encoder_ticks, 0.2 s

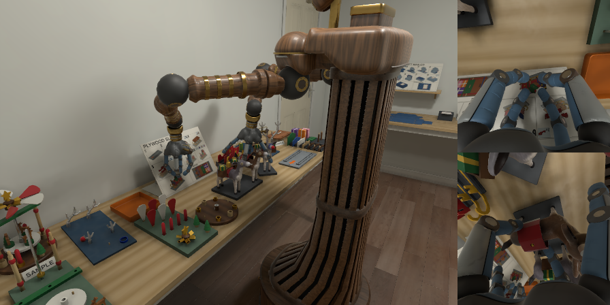R joints 11 90 -114 129 67 -75 9, 410 70 150, 14 0 -99, -40 92 -5, 69, tips 0 -44 179, 131 0 169, 0 44 179, -132 0 169. L joints 59 92 -117 105 85 -64 -4, 628 374 112, -1 0 -100, -65 76 0, 34, tips 0 27 178, 27 0 179, 0 -26 178, -26 0 179. Torso joints 390. Base. Camera -379 1232 711, 58 -73 -35, -79 -61 -2
2171,3077,752,3513,2812,1191,2148,69,0,-44,179,131,0,169,0,44,179,-132,0,169,2725,3095,719,3238,3016,1323,2002,34,0,27,178,27,0,179,0,-26,178,-26,0,179,390,0,0,2048

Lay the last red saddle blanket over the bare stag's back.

2171,3073,747,3511,2805,1192,2149,54,0,-40,178,131,0,169,0,39,178,-132,0,168,2725,3095,719,3238,3016,1323,2002,34,0,27,178,27,0,178,0,-27,179,-26,0,179,390,0,0,2048
